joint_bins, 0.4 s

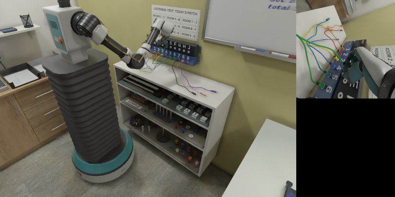R joints 34 23 98 58 -97 -84, 568 -260 1039, 52 -4 -85, -2 100 -5, 2, tips 17 34 107, 18 57 109, 7 45 62, -10 43 56, -22 42 51. Torso joints 413. Base. Camera -526 -1111 1549, 59 56 -58, 67 -74 -3

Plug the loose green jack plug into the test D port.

130 127 124 126 128 126 0 128 128 128 128 128 128 128 128 128 128 128 128 128 128 128 128 128 128 128
